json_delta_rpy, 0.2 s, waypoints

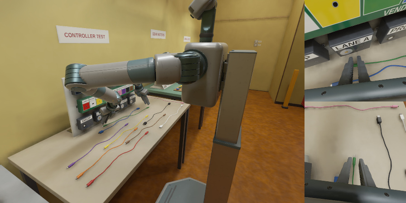R 567 -295 55, -11 -49 -87, -98 22 0, 23. L 673 133 34, 57 -10 -82, -17 -98 0, 13. Base. Camera -108 846 564, 45 -82 -35, -88 -48 1

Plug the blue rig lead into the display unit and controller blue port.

{"right": {"position": {"x": -0.1, "y": 0.0, "z": 0.1}, "rotation": {"roll": 0.0, "pitch": 0.0, "yaw": -0.3}}, "left": {"position": {"x": 6.0, "y": -0.7, "z": -14.1}, "rotation": {"roll": 0.0, "pitch": -0.1, "yaw": 0.0}}, "base": {"forward": 0.1, "left": 0.1, "turn_left": 0.0}}
